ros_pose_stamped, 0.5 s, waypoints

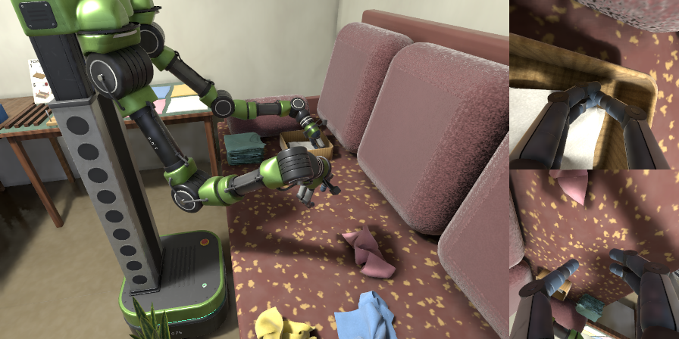R 574 -348 882, 16 34 -93, -83 -46 -31, 44, tips 0 -31 145, 12 30 147, -12 30 147. L 770 158 726, 42 -13 -90, 14 -97 20, 0, tips 0 2 142, 12 1 145, -12 0 145. Base. Camera 322 -1043 1454, 9 83 -55, 99 -14 -5
right_pose: {position: {x: 0.5740, y: -0.3478, z: 0.8821}, orientation: {x: -0.853, y: 0.485, z: 0.013, w: 0.192}}
right_gripper: {position: 0.0441}
right_thumb: {thumb_x: 0.0000, thumb_y: -0.0312, thumb_z: 0.1453}
right_index: {index_x: 0.0115, index_y: 0.0301, index_z: 0.1466}
right_middle: {middle_x: -0.0115, middle_y: 0.0298, middle_z: 0.1465}
left_pose: {position: {x: 0.7700, y: 0.1578, z: 0.7259}, orientation: {x: 0.970, y: 0.090, z: 0.208, w: 0.085}}
left_gripper: {position: 0.0000}
left_thumb: {thumb_x: 0.0000, thumb_y: 0.0021, thumb_z: 0.1424}
left_index: {index_x: 0.0115, index_y: 0.0009, index_z: 0.1450}
left_middle: {middle_x: -0.0115, middle_y: 0.0004, middle_z: 0.1448}
base: {forward: 0.0000, left: 0.0000, turn_left: 0.000}

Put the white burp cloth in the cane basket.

right_pose: {position: {x: 0.5741, y: -0.3480, z: 0.8820}, orientation: {x: -0.853, y: 0.485, z: 0.014, w: 0.192}}
right_gripper: {position: 0.0442}
right_thumb: {thumb_x: 0.0000, thumb_y: -0.0313, thumb_z: 0.1453}
right_index: {index_x: 0.0115, index_y: 0.0302, index_z: 0.1465}
right_middle: {middle_x: -0.0115, middle_y: 0.0304, middle_z: 0.1464}
left_pose: {position: {x: 0.7666, y: 0.1507, z: 0.7514}, orientation: {x: 0.970, y: 0.090, z: 0.209, w: 0.085}}
left_thumb: {thumb_x: 0.0000, thumb_y: -0.0166, thumb_z: 0.1302}
left_index: {index_x: 0.0115, index_y: 0.0179, index_z: 0.1354}
left_middle: {middle_x: -0.0115, middle_y: 0.0168, middle_z: 0.1352}
base: {forward: 0.0001, left: 0.0000, turn_left: 0.000}
